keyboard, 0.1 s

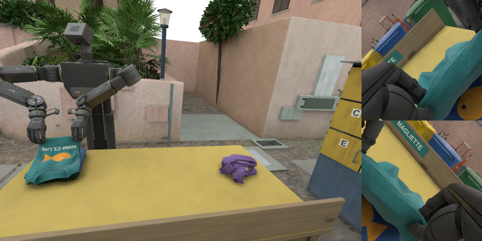R -631 414 759, 9 98 -16, 49 -19 -85, 1, tips 18 34 103, 18 49 106, 3 45 106, -11 40 102, -23 41 92. L -496 415 808, 3 98 -19, -17 19 97, 4, tips 12 -30 104, 18 -47 106, 6 -46 107, -10 -39 103, -23 -40 92. Base. Camera 1329, 2 32 95, 100 -7 0

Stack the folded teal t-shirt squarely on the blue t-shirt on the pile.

R> a2 f7 w6 k1 x1 L> a2 f7 w6 k1 x4
